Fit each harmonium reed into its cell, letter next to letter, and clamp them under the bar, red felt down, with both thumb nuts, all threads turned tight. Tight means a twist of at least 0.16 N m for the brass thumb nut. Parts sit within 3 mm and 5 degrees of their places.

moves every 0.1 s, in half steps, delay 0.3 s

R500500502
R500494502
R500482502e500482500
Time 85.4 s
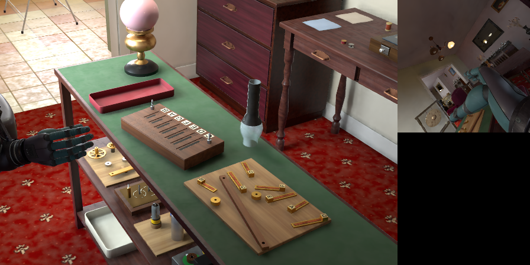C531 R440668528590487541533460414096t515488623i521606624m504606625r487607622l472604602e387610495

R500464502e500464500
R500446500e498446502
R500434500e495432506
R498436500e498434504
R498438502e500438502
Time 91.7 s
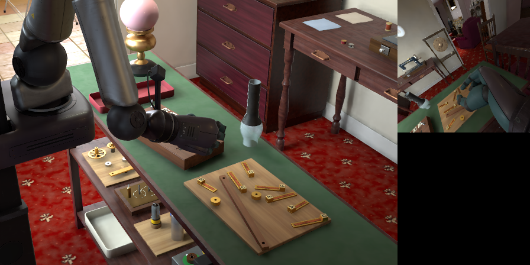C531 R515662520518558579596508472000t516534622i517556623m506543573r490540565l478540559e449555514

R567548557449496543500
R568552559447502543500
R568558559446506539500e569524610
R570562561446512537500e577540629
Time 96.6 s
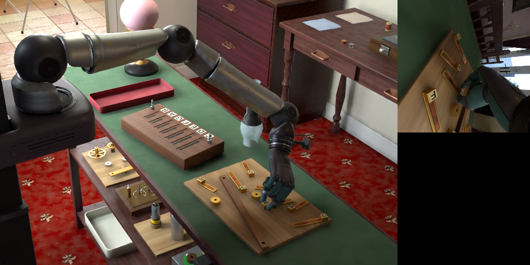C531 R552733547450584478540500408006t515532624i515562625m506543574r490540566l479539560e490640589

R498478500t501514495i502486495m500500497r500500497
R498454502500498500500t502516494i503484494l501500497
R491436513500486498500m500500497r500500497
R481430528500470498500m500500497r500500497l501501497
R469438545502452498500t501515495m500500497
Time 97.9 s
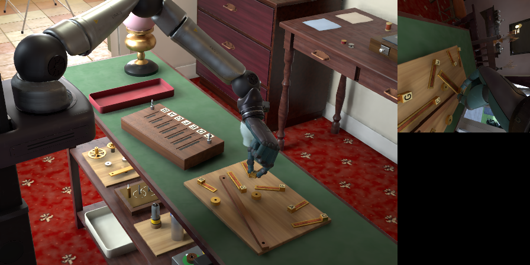C531 R544716561469585457581500441003t515534623i516559625m507544566r490540558l479540553e468616612

R458486556502436498500
R458488556502436500500r500502499l500500499
R458490554504434500500
R458492554504434500500
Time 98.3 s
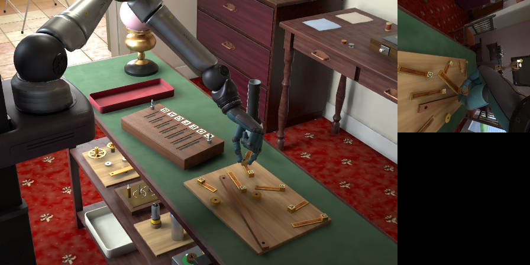C531 R538713570487585449597500476003t515534623i516559625m507545564r490541557l478542552e453608619

R458492552504434500500
R458492552502434500500
R458494552502434502500
R458496552502434502500
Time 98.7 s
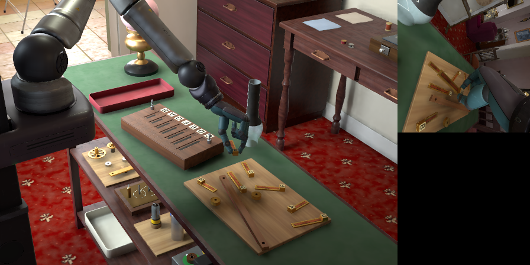C531 R531711580507586449599500515003t515534623i516559625m507545563r490543556l478542551e441605622

R461496550504436502500
R461496550504436502500
R461496548504434502500
R461498550502434502500
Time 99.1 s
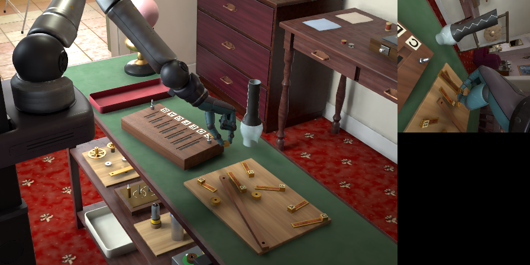C531 R525710590525586456586501551003t515534623i516559625m507545563r490543556l478542551e432604624

R461498548502434502500
R461500550502434502500
R463500548502434502500t503515495m500500499e508514503
R463502548502434502500e512518503
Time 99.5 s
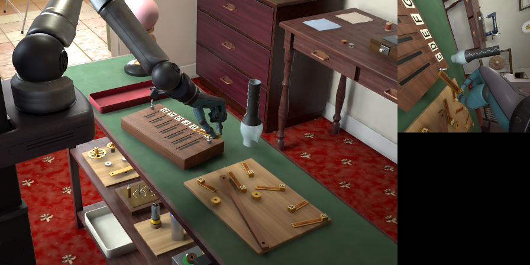C531 R519710599539587470560501580003t515534623i516559625m507545563r490543556l478542551e429604625

R465502547502434502500e518518502
R465504547502434504500e520518502
R465504549502434504500e518518502
R465506549500434504500e514522503
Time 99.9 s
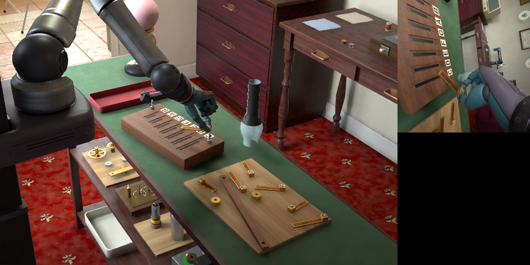C531 R512710609547588487525501597003t516534623i516559625m507545563r490543556l478542551e429606625

R465508549500436502500
R467510549500436502500
R467514549500436504500
R469516543500440504500
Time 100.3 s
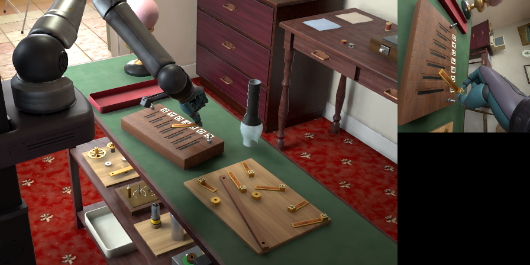C531 R506711619546588508481501598003t516534623i516559625m507545562r490543556l478542551e432610626

R472520539500446504500e512534505
R479522530500458502500
R486526521500470500500
R493518511502484500500
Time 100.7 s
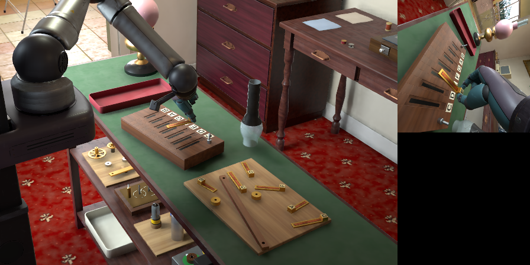C531 R500714628539589523447501585003t516534623i516559625m507545562r490543556l478542551e435615626

R496510504
hold
hold
hold
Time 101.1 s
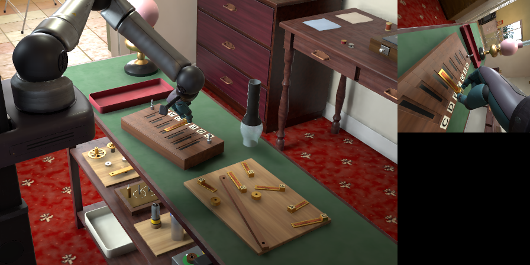C531 R497718632534589529434501575003t516534623i516559625m507545562r490543556l478542551e435619627

hold
hold
R500498496
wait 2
R502508496500498502500
R504518496501498506500
R504524496
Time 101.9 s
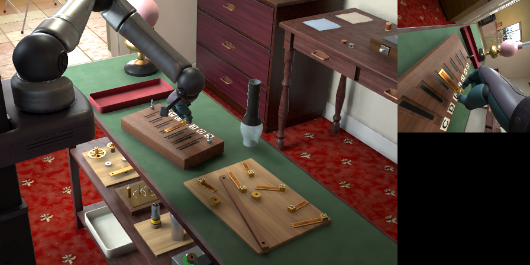C531 R497718632534589530434500575003t516534623i516559625m507545562r490543556l478542551e436619627

R502524498
R500520498
R498516498
R498512498
